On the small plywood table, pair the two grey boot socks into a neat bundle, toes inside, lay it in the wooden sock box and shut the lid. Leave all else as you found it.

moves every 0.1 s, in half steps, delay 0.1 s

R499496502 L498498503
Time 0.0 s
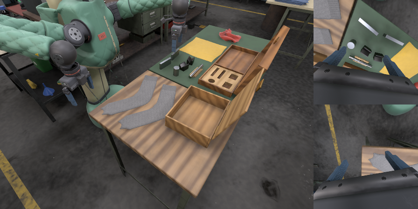C546 R416630388500600500537500593110e294545406 L531618480500600500537500593110e543580605

B501497500
L499496502 B502490500
B504480500
B505470500
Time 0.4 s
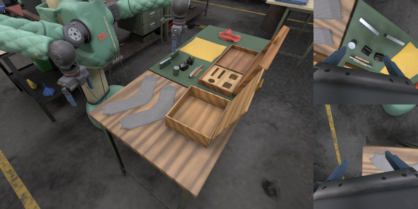C546 R416629386500600500537500593110e294545404 L530618478500600500537500593110e543580603

R497502498 B507462500
B508456500
B510450500
B510448500
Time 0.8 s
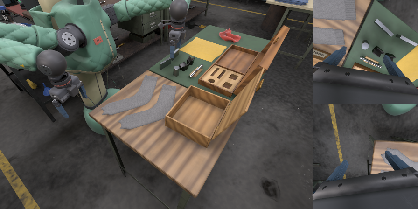C546 R412630369500600500538500593110e291545389 L527618461500600500537500593110e540580587

B510448499
B509449499
B509453500
B508460500
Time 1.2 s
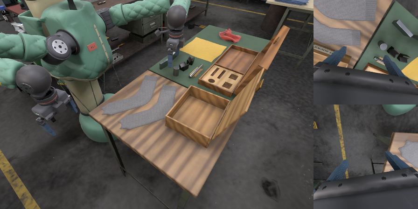C546 R408630348500600500538500593110e286545368 L522618439500600500537500593110e536580567

B506468500
L500498507 B504477499
B502487500
hold
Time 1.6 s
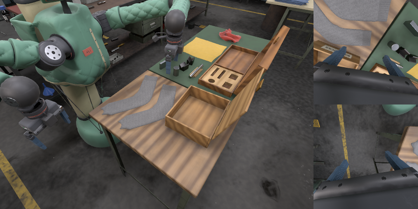C546 R406630336500600500538500593110e284545355 L520618428500600500537500593110e533580554

hold
hold
hold
hold
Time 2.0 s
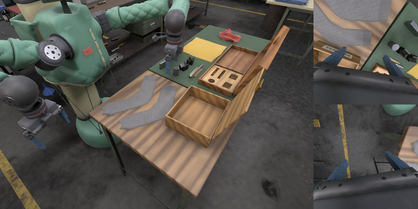C546 R406629336500600500538500593110e283545353 L520618428500600500537500593110e533580552

R520498514500512500460 L495504497500498500460
R547496530500524500460 L493512496500496500460
R568496542500528500460 L494518494500494500460
R578498545500528500460 L493520491500494500461
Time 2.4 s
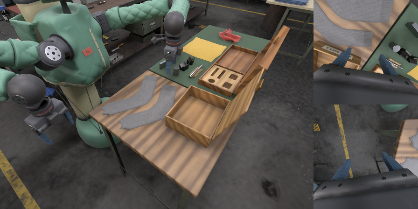C546 R412630339500600500547500588080e288545351 L519620427500600500535500593072e533581551

R577498547500528500474e584514443 L491520492500494500500
R575498546501526498500e586518444 L491520492498496499500
R572496544499524497500 L492518493498496499500
R575496546499524497500 L492520493500496500500
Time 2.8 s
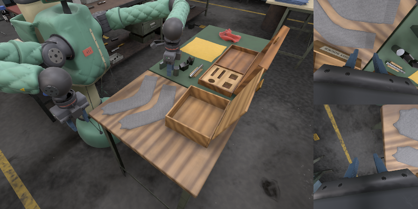C546 R428630348499600500563500578044e303546341 L518625424500600500532500595044e533583549

R577496547500524500500 L493524496500494500500
R581498547501526498500 L494526494500494500500
R585498549501526498500e620438508 L494526494500494500500
R588498551501528498500e624450505 L493526496
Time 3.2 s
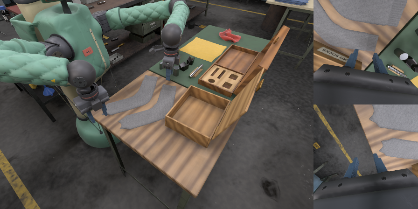C546 R444630357500600500576500565044e322538338 L517631423500600501528499596044e534585547

R590500552499528497500e627456509 L494526499498496499500
R584514551499528497500e625462513 L497524498498494499500
R572526544501530498500 L496522500500494500500
R547542530501530498500e594492502 L497520501500494500500
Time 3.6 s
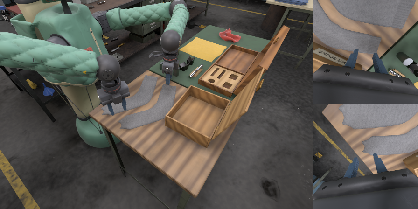C546 R462632367500600500587500548044e345527341 L516636422500600500525500597044e534588546

R526546515501526498500e562526481 L497518501500494500500
R508532507501516498500e535532476 L497510501
Re520518486
hold
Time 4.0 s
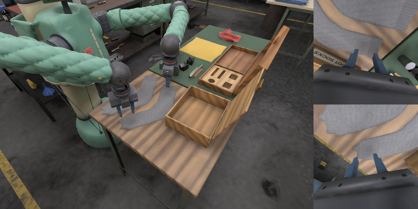C546 R467641369500600501594500534044e357529340 L516640421500600501522499598044e534590546

hold
hold
L499498502
hold
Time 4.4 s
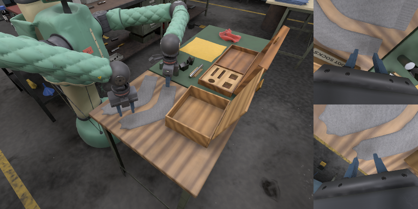C546 R467640370500600501594500535044e357528339 L516640422500600501522499598044e534590546

hold
hold
hold
R498494503 L498494503
R498492503
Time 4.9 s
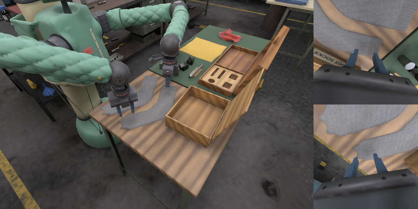C546 R467640370500600501594499535044e357529339 L516640422500600501522499598044e534590546

L498494503
R498496503 L498496503
hold
hold
R499524502 L499526502
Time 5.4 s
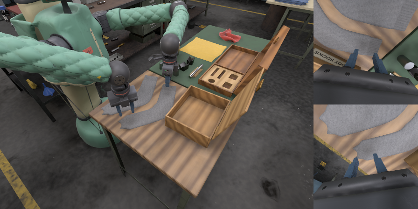C546 R467640370500600501594499535044e357528339 L516639422500600501522499598044e534589546

R500552500 L499554502e504532493
R501568498 L500570500e505540496
R501564498 L502564501e504540493
R497550501 L499552502e504536498
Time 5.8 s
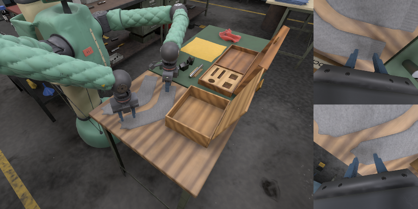C546 R467650369500600501594500535044e361531338 L516650421500600501522499598044e535594546

R496534502 L498534503e502526492
R498518503 L498516503e501516494
hold
L499506502
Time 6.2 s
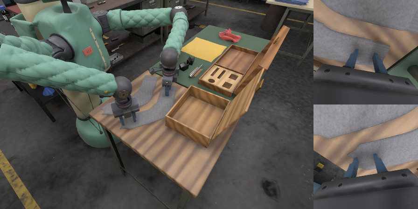C546 R467656369501600500594499535044e365532337 L516656422500600500522500598044e536597546

hold
hold
R508504507500500500490 L497506494500500500490
R516504509500500500490 L496504484500500500490
R522504510500500500490 L494504478500500500490
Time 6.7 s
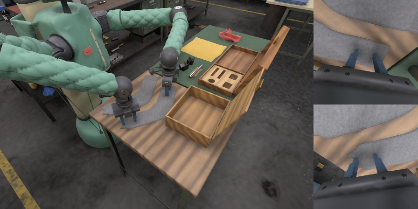C546 R468656370500600500594500535043e366532337 L516656421500600500522500598043e535598546

R520502509500500500490 L493502480500500500490
R514502508500500500490 L495502488500500500490
R504502505500500500490 L496502495500500500490
R501502503500500500490 L497502501500500500490
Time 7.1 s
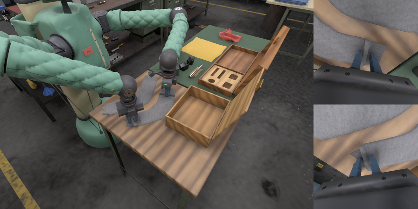C546 R472656371500600500594500535016e371531338 L515656417500600500522500598022e535598541

R499502502500500500492 L499502502500500500490
R497502501500500500493 L499502502500500500493
R497502501500500500495 L498502503500500500494
hold
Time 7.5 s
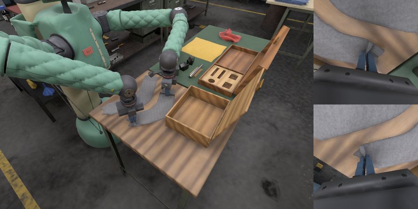C546 R472656371501600500594499535005e371531338 L515656417500600500522500598006e535598541

hold
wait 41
R497498501 L501500503
R497482501 L500480504
R495460501 L500458507500498500500
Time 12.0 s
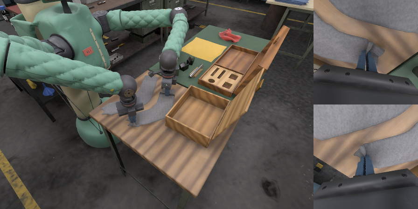C546 R472656371500600500594499535003e370531338 L515656417500600500522500598005e535598541

R490438508500498500500 L496432514e497470505
R481430521 L488424525e497468512
R466446543 L473438547e500472532
R455470564499498502500 L458468568500498500500
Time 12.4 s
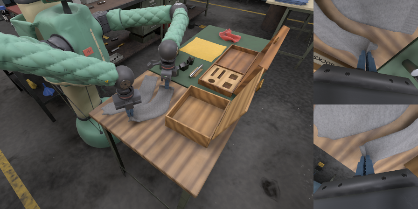C546 R469645373501600501593499536003e363529339 L513643420500600500521500598005e534592544

R451492576e502490508 L452490578
R452500578500498500500e499518486 L449502584
R453504572500498500500e499524481 L450504577
R453504568 L449504572501498503500
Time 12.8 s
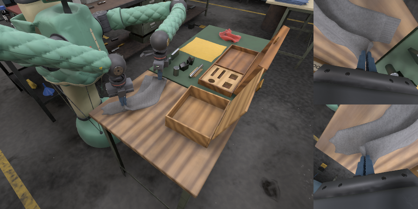C546 R459643388500600500593500537003e359527341 L504642436501600500520500598005e535589556

R461500558 L457502561
R469500549 L466500554
R483500529 L479500532
hold
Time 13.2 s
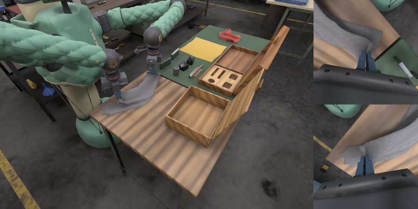C546 R452644399500600500593500537003e359526342 L496642448500600500519500598005e535590566

hold
R498498499
hold
hold
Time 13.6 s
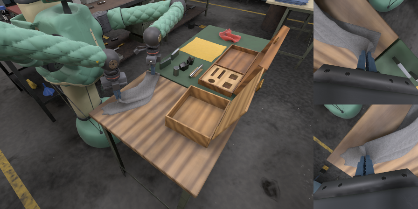C546 R452644399500600500593500537003e359526342 L495643447500600500519500598005e535590567

hold
hold
hold
hold
R491496495 L491506492
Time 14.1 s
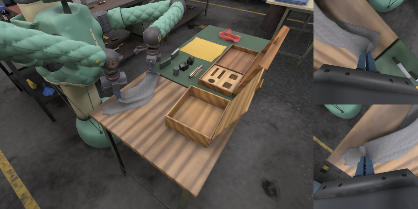C546 R452644399500600500593500537003e359526342 L495643448500600500519500598005e535590567

R483496485 L481516484
R476498477 L476524477
R475502476 L475524476
R477510480 L476528477
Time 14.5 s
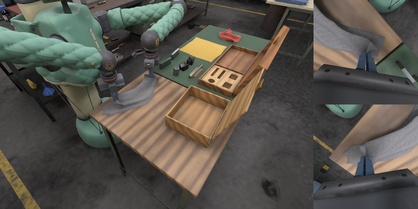C546 R448644396500600500593500537003e354528340 L492647444500600500519500598005e535592563

R481518484 L482528483e501510470
R489532491 L488528488e501512478
R495540497 L490524494e501514482
R499540502 L492520498e501518487
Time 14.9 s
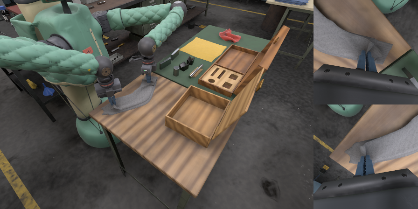C546 R446650393500600500593500537003e350531338 L489653440500600500519500598005e536593557

R500530504500498500538 L497514501500500500537e501514494
R492516502 L500506512e501512503
R481504496 L501500522e501510514
R476498493 L503500527
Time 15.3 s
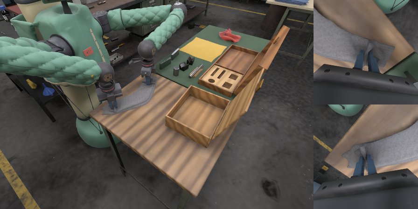C546 R445655392500600500593500538022e354533336 L488655441500600501519500598025e536595556

R476500493500500500513 L504502525498500499510
L503500518
R493500500
hold
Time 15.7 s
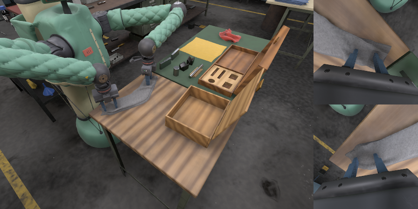C546 R441655391500600501593500538045e348535335 L489655445500600499519500598046e536596561

hold
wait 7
R509500505500500500490 L497502494500500500490
R516502509500500500490 L496502484500500500490
R520502509500500500490 L496504479500500500490
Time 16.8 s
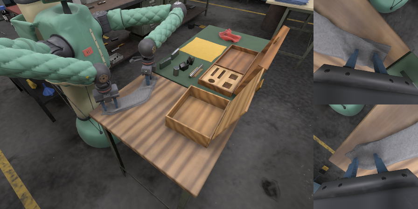C546 R442656392500600501593500538042e349535335 L489656443500600500519500598036e536596561

R520504509500500500490 L495504481500500500490
R514504508500500500490 L495504488500500500490
R506502506498500499490 L498504496500500500490
R501502503500502500490 L500504500500500500490
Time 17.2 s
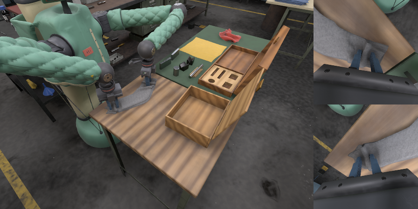C546 R445656393500600500592500538023e354533336 L488656440500600500519500598018e536596556

R499502502500502500490 L499504502500500500491
R499504502500500500492 L499504502500500500492
R499504502500500500493 L499504502500500500495
L499504502500500500495
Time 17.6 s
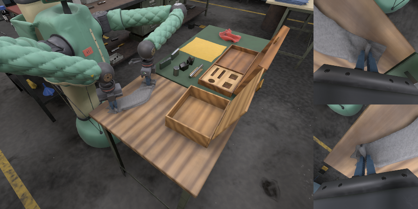C546 R445656393500600500593500538005e355533337 L488656440500600500519500598009e536596556

L499504502500500500495
hold
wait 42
R501500503500498500500 L498504503497500501500
R509484508500494500500 L499502502489500503500
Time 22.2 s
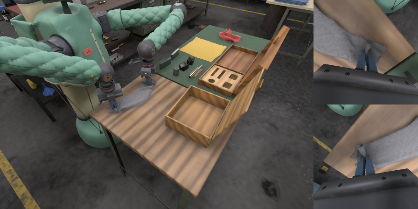C546 R445656393500600500593500538005e355533336 L488656440500600500519500598007e536596556

R521466515500488500500 L499500502479500504500
R538450527500486500500 L499500502474500505500
R550448534499486502500 L499498502472500504500
R561456538498484499500 L498498499472500504500
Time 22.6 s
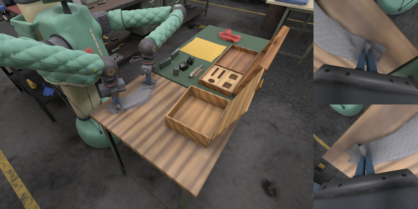C546 R451649396500600501589500545004e357531338 L488655440497599487519514597007e536600563

R570470543500484500500e585498506 L498498499474500505500
R572486544500486500500e595532484 L498496499476500505500
R573502542500486500500e602550476 L498496499481500505500
R569518540501484498500e604548484 L497496501487500502500
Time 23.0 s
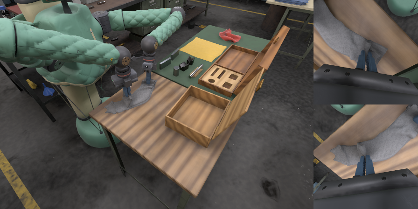C546 R465644404500600500584500554004e372529340 L488654440494595470518531593007e536606572

R561532538501484498500e599552486 L500496504
R543538530501486498500e581546492 L499496506
R527536521500486500500e563532500
R514520513 L498496503
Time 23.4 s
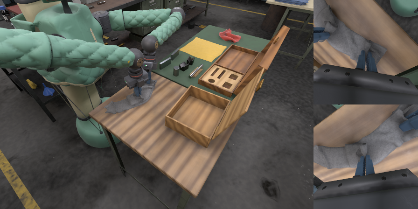C546 R477651411500600500578500563004e389538337 L488654440494594467518534592007e536608575

L498496503
R499498502501500498500
hold
hold
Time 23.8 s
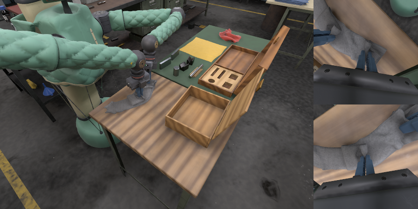C546 R478653412500600500576500565004e393540338 L488654440494594467518534592007e536607576

hold
L499500502
R500500500 L500500500
hold
hold
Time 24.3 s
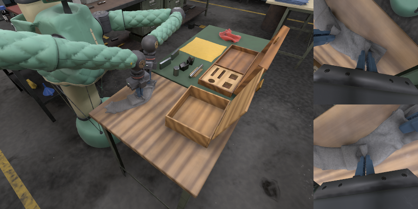C546 R478653412500600501576500565004e393540338 L488654440494594467518534592007e536608576

hold
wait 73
R500496504498500499526
hold
hold
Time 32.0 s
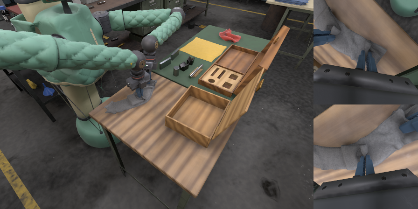C546 R478653412500600500576500565014e393540338 L488654440494594467518534592007e536608575

R499498502
hold
R497482501
R497458501
R482442494500506500500
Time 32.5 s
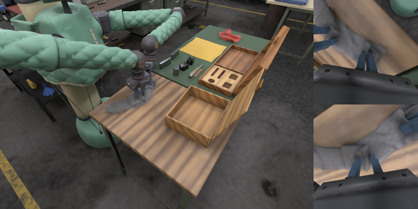C546 R478653411500600500576500565030e393539338 L488654440494594467518534592007e536608575

R462442482500514500514
R435458469500520500500e421510472
R418482459500520500500e407528462
R407498453500522500500e397540458
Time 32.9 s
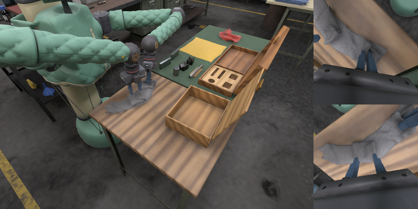C546 R471642408501600500581500558044e379537336 L488654440494594467518534592007e536608575

R402504450499522502500e390550461
R411512457499522502500
R423530465499522502500
R447544476499518502500
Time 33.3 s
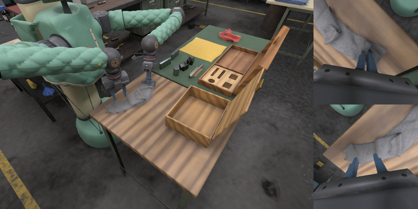C546 R452643398501600500589499545044e355547327 L488654440494594467518534592007e536608576

R472554488499512502500
R492552498
R497540501e526514492
R499524502
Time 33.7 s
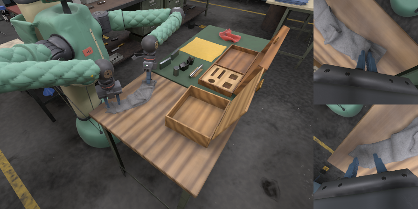C546 R445654394500600500593500537044e351554324 L488654440494594467518534592007e536608576

hold
hold
R497506501500502500500
L499498502
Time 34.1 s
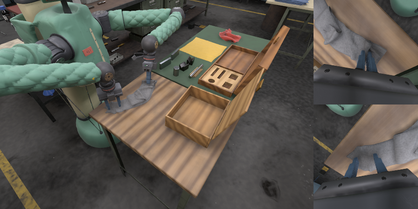C546 R445656394500600500593500537044e351555323 L488654440494594467518534592007e536608576

hold
hold
R499506502500500500490
R506506506500500500490
R516504509500500500490
